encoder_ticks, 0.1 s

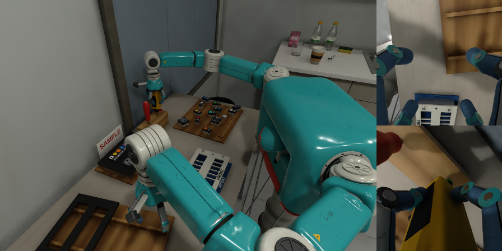R joints 78 61 -64 61 -90 95 -50, 575 -427 156, 0 0 -100, -42 -91 0, 36, tips 0 -24 123, 25 0 122, 0 25 123, -24 0 122. L joints 89 62 -63 92 -79 102 74, 491 270 247, -1 -1 -100, 91 41 -1, 76, tips 0 45 123, 44 0 123, 0 -45 123, -44 0 123. Torso joints 401. Base. Camera 418 613 757, -1 -81 -59, -100 1 0
2941,2744,1318,2738,1027,3124,1484,36,0,-24,123,25,0,122,0,25,123,-24,0,122,3061,2759,1333,3093,1149,3210,2894,76,0,45,123,44,0,123,0,-45,123,-44,0,123,401,0,0,2048

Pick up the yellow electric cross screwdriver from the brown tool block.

2943,2745,1319,2738,1028,3127,1483,20,0,6,103,-15,0,93,0,-16,92,16,0,92,3061,2759,1333,3094,1149,3209,2894,76,0,44,123,44,0,123,0,-45,123,-45,0,123,401,0,0,2048
